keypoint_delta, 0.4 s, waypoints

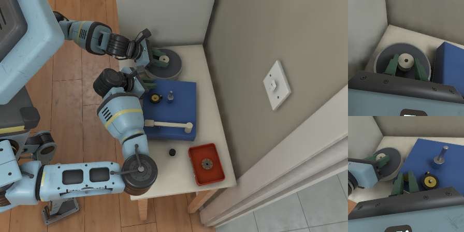R -1 909 585, 66 62 43, 54 0 -84, 14. L 42 936 717, 82 55 17, 20 1 -98, 38. Base. Camera 984, 8 89 45, 100 -9 0

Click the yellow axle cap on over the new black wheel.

R502476471521499471502500492 L500500500493500537508500463
